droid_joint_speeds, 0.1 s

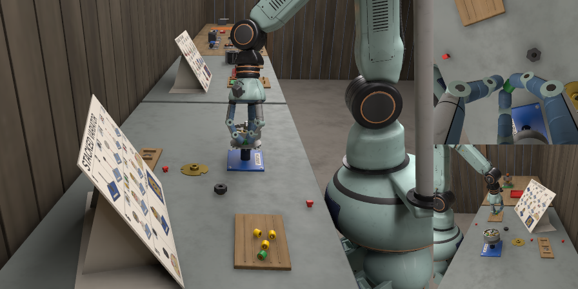R joints 4 -9 134 23 48 27, 277 49 149, 0 28 -96, 68 -70 -21, 11, tips 0 -12 146, 13 6 146, -13 6 146. Torso joints 192. Base. Camera 306 1012 512, 5 -93 -37, -100 -5 0

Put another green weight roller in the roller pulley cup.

[0.93, 0.07, -0.16, 0.32, 0.53, 0.07, 1.00, 0.000, 0.000, 0.000, 0.000, 0.000, 0.000, 0.000, 0.000, 0.000, 0.000, 0.000, 0.000, 0.00]
